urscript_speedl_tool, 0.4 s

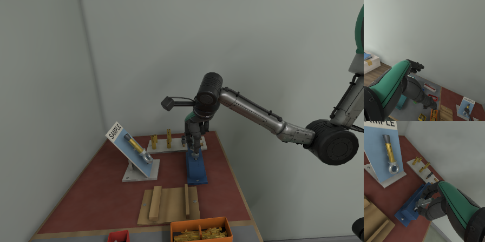R 19 299 616, 1 100 1, -26 0 97, 23, tips 17 29 124, 24 67 125, 6 66 125, -10 43 56, -22 42 51. L 128 -171 146, -53 60 59, 78 8 62, 96, tips 15 12 123, 21 -106 124, 4 -106 125, -13 -107 122, -28 -104 102. Base. Camera 398, -2 33 94, 100 7 0

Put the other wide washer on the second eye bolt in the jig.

speedl(in_tool([0.001, 0.000, 0.037, 0.00, 0.00, 0.00]), a=5) # right
rq_move(234) # right
set_thumb([-0.003, 0.000, 0.000]) # right
set_index([0.000, 0.000, 0.000]) # right
set_middle([0.000, 0.000, 0.000]) # right
set_ring([0.000, 0.000, 0.000]) # right
set_little([0.000, 0.000, 0.000]) # right
speedl(in_tool([0.000, 0.000, 0.000, 0.00, 0.00, 0.00]), a=5) # left
rq_move(0) # left
set_thumb([0.000, 0.000, 0.000]) # left
set_index([0.000, 0.000, 0.000]) # left
set_middle([0.000, 0.000, 0.000]) # left
set_ring([0.000, 0.000, 0.000]) # left
set_little([0.000, 0.000, 0.000]) # left
set_base([0.000, 0.000, 0.000])
